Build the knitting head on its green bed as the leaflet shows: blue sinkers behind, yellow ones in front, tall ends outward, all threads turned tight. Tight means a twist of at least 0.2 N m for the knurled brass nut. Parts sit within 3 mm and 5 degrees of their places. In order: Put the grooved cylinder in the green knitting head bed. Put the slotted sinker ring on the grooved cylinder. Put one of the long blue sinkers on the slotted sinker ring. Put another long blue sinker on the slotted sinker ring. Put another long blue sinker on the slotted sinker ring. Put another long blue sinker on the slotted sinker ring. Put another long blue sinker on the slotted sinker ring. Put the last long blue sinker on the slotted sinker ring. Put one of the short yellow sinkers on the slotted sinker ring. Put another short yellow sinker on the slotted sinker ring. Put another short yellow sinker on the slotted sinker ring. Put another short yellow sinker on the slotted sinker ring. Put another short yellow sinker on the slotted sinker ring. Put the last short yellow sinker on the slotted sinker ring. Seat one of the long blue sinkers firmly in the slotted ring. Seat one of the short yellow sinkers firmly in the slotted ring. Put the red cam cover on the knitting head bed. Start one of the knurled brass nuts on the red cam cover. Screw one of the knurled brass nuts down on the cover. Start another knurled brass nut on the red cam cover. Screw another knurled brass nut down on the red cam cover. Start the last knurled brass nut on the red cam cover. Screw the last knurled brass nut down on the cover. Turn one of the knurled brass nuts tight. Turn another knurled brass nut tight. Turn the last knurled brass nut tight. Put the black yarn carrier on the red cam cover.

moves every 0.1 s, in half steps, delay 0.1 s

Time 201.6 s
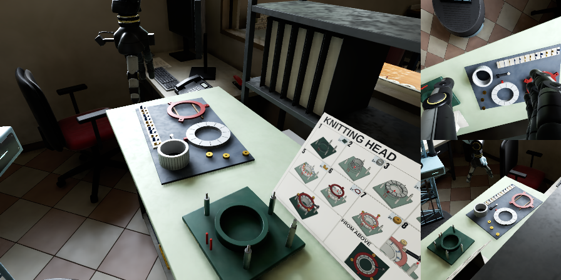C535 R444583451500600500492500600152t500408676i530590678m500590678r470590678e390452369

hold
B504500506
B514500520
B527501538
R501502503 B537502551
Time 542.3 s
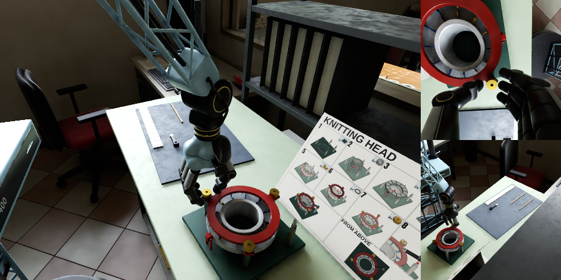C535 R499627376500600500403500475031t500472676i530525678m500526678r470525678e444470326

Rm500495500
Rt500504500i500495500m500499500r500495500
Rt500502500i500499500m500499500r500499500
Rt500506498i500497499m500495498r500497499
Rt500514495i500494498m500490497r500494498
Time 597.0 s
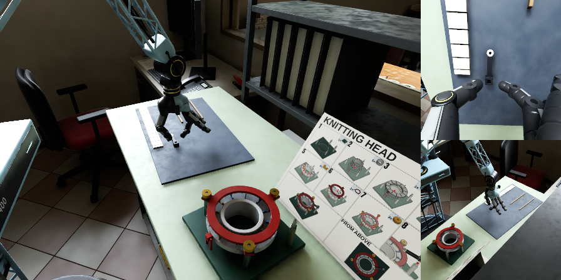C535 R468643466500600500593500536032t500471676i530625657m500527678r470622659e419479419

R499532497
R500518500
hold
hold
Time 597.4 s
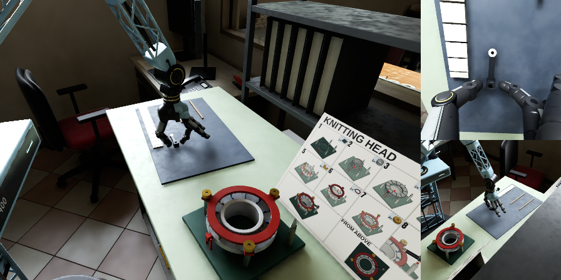C535 R467649465500600500593500537032t500471676i530625657m500527678r470622659e421483422

Rt500501500r500503498
Rt500505500m500496500
hold
hold
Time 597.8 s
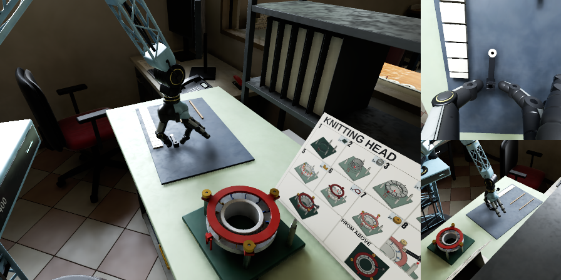C535 R467649465500600500593500537029t500473676i530625657m500525678r470624658e421483422

Rt500505500m500496500
hold
Rt500504500m500496500
Rt500505500m500496500
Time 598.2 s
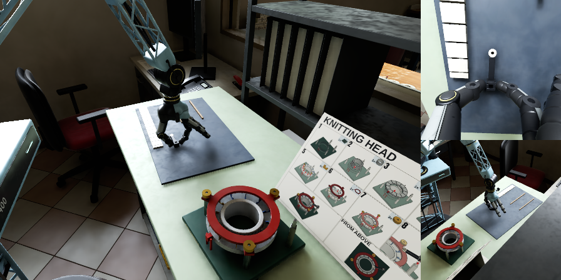C535 R467649465500600500593500537020t500478676i530625657m500521678r470625657e421483422

hold
Rt500505498i500499501m500492497r500498502
Rt500511495i500495504m500482492r500493506
Rt500517492i500492507m500472487
R501498498i500492506r500492506
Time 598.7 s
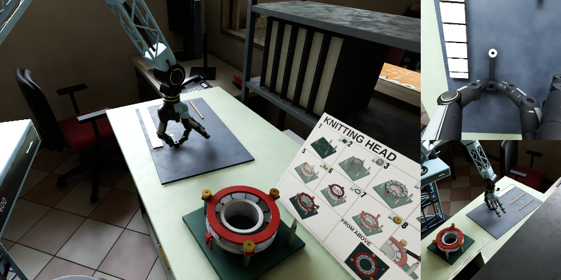C535 R467649465500600500593500537015t500481675i530622660m500519677r470621660e421483422

R502474496t500517493i500492506m500473488r500492506
R507446490500498500500i500492506r500492506
R527428462500492500500i500492505r500492505
R551432427500486500500i500492505r500492505
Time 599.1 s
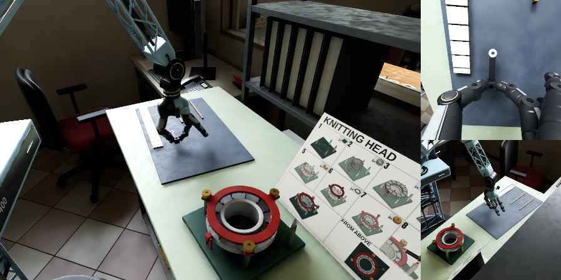C535 R468642464501600500593499538014t500481675i530613667m500518677r470612667e420479419

R574450401500482500500i500492505r500492505
R580466391500480500500i500492505r500492505
R583476388500478500500i500492504r500492505e543484428
R584480386500478500500
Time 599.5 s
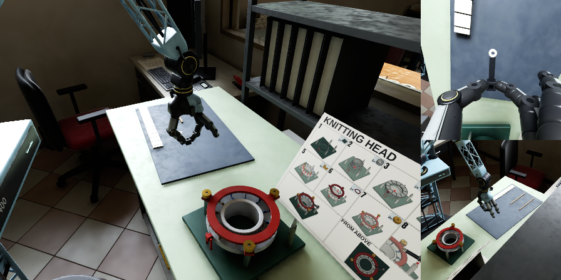C535 R483633444501600500587499550014t500481675i530603673m500518677r470602673e425471404

R584480386500478500500
R582478385500478500500i500496502
R582478385500478500500
R582478385500478500500
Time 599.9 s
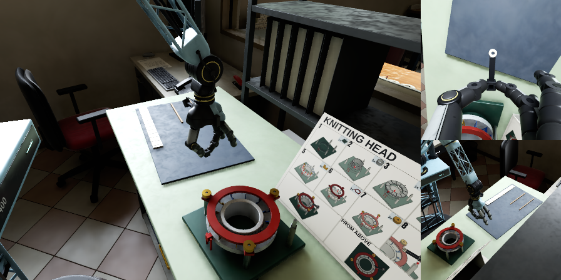C535 R500629421501600501578499563014t500481675i530597675m500518677r470598675e433469388

R584480386499478497500
R584480386499478497500
R583478388501480498500
R584478386500480500500
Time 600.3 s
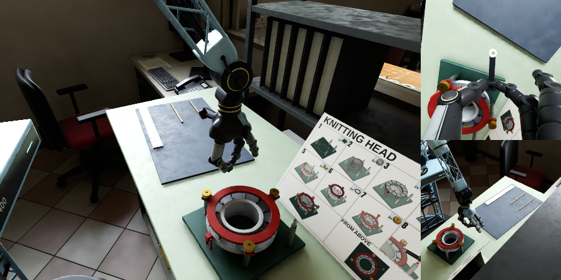C535 R517624398502600501566498575014t500481675i530595677m500518677r470598676e441469373

R584478386500478500500
R582480387501478498500
R582478385501478498500
R582480387501478498500
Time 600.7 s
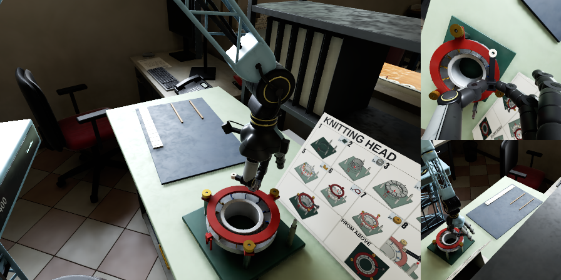C535 R534620375502600502554497584014t500481675i530595677m500518677r470598676e448472357

R579480397501480498500
R566484411501484498500
R547496434500488500500
R528510461498492499500
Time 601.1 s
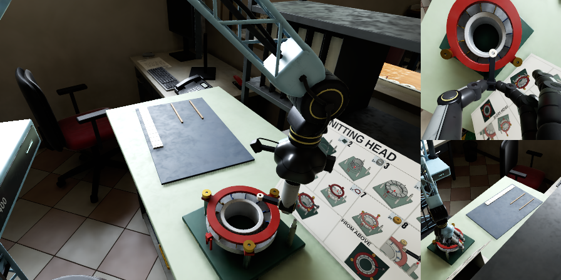C535 R548616354502600503542496591014t500481675i530595677m500518677r470598676e454477344

R513512484
R504506497
hold
hold
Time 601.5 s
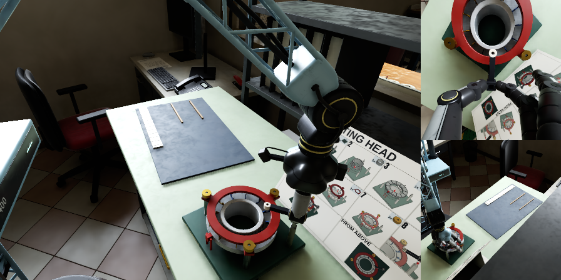C535 R551618351502600503540497592014t500481675i530595677m500518677r470598676e457480341

hold
hold
R500502500
R501508498501500498500
R501512498
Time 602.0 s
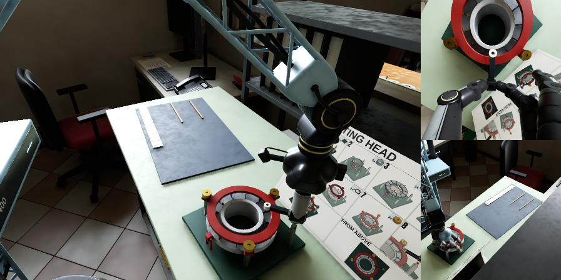C535 R551619351502600503540497592014t500481675i530595677m500518677r470598676e457480341

R499512497501502498500
R498512499
R500512500
R500512500
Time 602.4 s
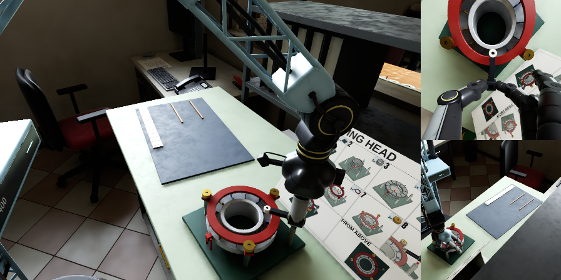C535 R551621351503600503541496591014t500481675i530595677m500518677r470598676e457481341

R500512500
R500512500
R500510500
R500512500
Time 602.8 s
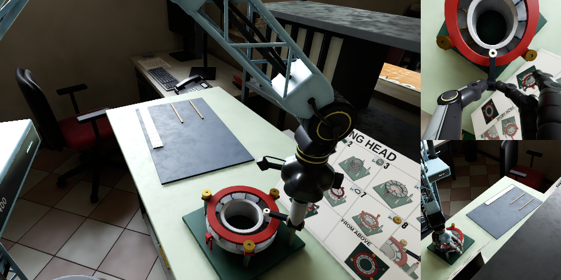C535 R551624351503600503541496591014t500481675i530595677m500518677r470598676e458482341

R500512500
R500512500
R500512500
R499510502
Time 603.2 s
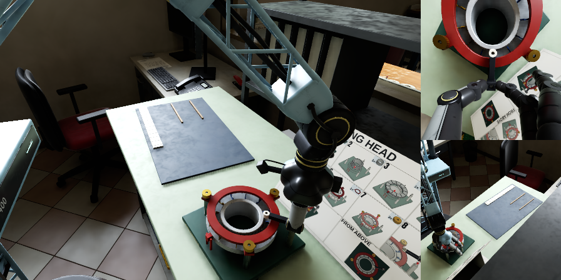C535 R551626351503600503541496591014t500481675i530595677m500518677r470598676e459483341

hold
hold
R500500500
hold
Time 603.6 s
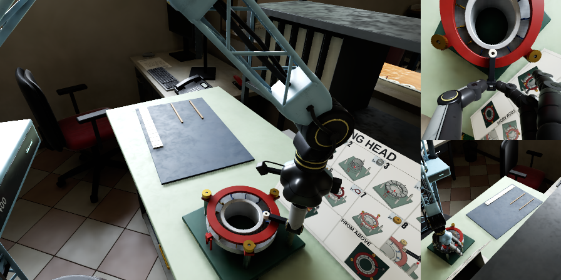C535 R551627351503600503541496591014t500481675i530595677m500518677r470598676e460484341

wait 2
Rt500512495m500480492
Rt500503499m500494498
Rt500499500m500501500
hold
Rt500499500
Rt500499500m500500499
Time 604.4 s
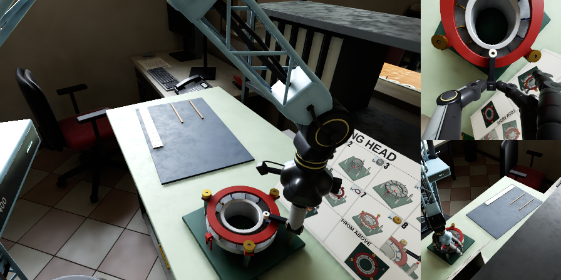C535 R551627351503600503541496591018t500480675i530595677m500520677r470598676e460484341

Rt500497500m500503500
Rt500492500i500511494m500506500r500510494
Rt500491500i500517491m500507501r500515491
Rt500494501i500517490m500504501r500516490
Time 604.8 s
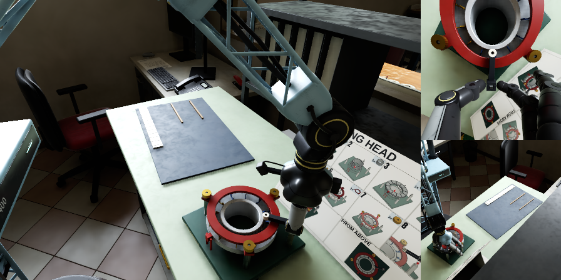C535 R551627351503600503541496591026t500475675i530599674m500524677r470602673e460484341

R500494500i500516489r500515490
R500478500i500512491r500512491
R498454499i500511491r500510492
R498426499i500507494
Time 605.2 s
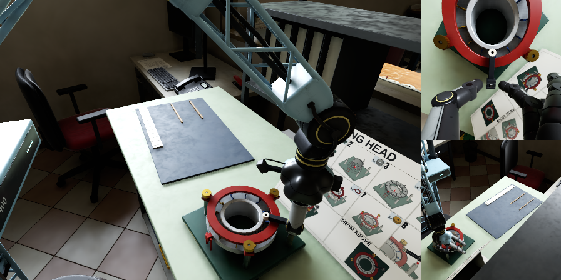C535 R551624351503600503541496591033t500471676i530619662m500527678r470620661e459483341

R500408500r500503497
R500408500
R500422500i500501499
R500442500
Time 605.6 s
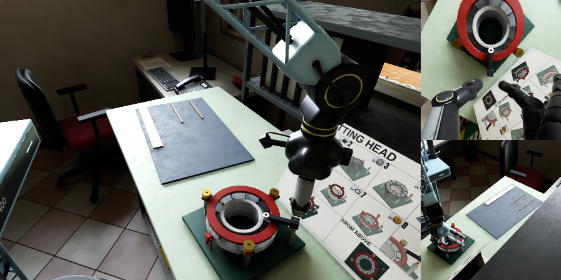C535 R551607351504600503541496591033t500471676i530624657m500527678r470624657e452475341

R500462500
R501482498
R501494498
hold
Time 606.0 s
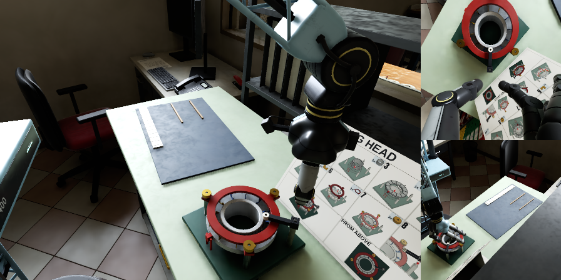C535 R551600351503600503541496591033t500471676i530624657m500527678r470624657e449472341

hold
hold
hold
hold
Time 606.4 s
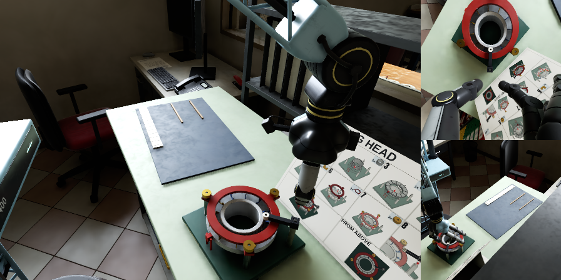C535 R551600351503600503541496591033t500471676i530624657m500527678r470624657e449472341

hold
hold
hold
hold
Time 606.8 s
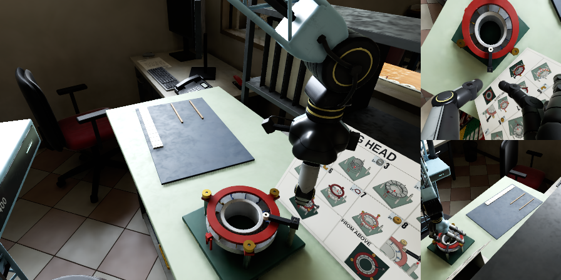C535 R551600351503600503541496591033t500471676i530624657m500527678r470624657e449472341

done
